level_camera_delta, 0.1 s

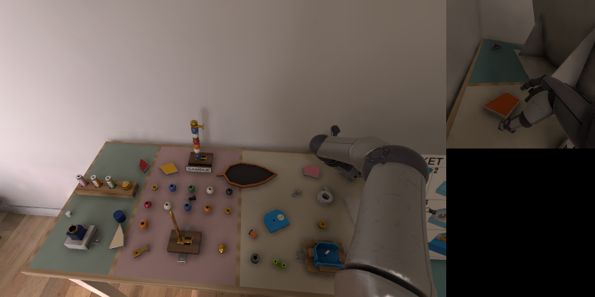R 444 609 487, 38 83 42, 75 0 -66, 51, tips 13 -4 104, 13 82 105, 5 37 62, -9 34 55. Base. Head -22 46. Camera 654, 0 72 70, 100 0 0

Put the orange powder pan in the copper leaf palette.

R504504503500501500499t500500500i500500500m500499500r500500500 B500500500
